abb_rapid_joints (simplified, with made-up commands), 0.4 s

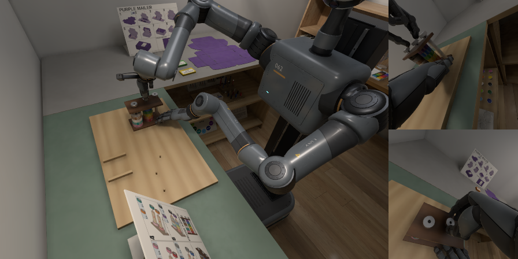R joints 103 69 -105 106 90 -102 152, 564 -314 152, 0 0 -100, -18 -98 0, 21, tips 15 26 124, 25 65 125, 6 64 124, -14 43 56. L joints 58 14 -78 101 25 -65 56, 447 -220 6, 4 -4 -100, -69 72 -6, 28, tips 58 -103 74, 33 -143 96, 6 -152 102, -22 -144 97. Torso joints 573. Base. Camera 707 388 660, -34 -62 -71, -90 44 5
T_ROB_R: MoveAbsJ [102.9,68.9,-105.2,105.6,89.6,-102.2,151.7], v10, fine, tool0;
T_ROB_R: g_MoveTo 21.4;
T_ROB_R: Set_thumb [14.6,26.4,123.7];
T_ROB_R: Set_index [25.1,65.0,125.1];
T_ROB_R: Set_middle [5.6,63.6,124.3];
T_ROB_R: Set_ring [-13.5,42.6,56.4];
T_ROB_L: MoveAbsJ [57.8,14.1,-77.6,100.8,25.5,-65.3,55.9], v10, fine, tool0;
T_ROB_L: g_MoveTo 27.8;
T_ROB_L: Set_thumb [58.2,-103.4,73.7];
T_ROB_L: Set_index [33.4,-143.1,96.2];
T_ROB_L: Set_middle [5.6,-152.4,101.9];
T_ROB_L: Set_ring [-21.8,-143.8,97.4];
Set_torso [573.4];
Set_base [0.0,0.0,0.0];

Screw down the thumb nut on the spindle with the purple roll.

T_ROB_R: MoveAbsJ [101.1,84.7,-106.4,123.2,65.1,-82.6,115.4], v200, fine, tool0;
T_ROB_R: g_MoveTo 30.3;
T_ROB_R: Set_thumb [16.0,22.8,123.6];
T_ROB_R: Set_index [26.1,70.7,125.0];
T_ROB_R: Set_middle [5.6,69.3,124.3];
T_ROB_R: Set_ring [-13.5,40.3,65.1];
T_ROB_L: MoveAbsJ [58.4,13.3,-77.5,99.0,29.4,-66.6,54.7], v20, fine, tool0;
T_ROB_L: g_MoveTo 12.9;
T_ROB_L: Set_thumb [58.6,-103.1,73.9];
T_ROB_L: Set_index [33.2,-143.7,95.7];
T_ROB_L: Set_middle [5.6,-132.2,119.2];
T_ROB_L: Set_ring [-22.0,-143.6,97.4];
Set_base [-0.1,0.1,0.0];
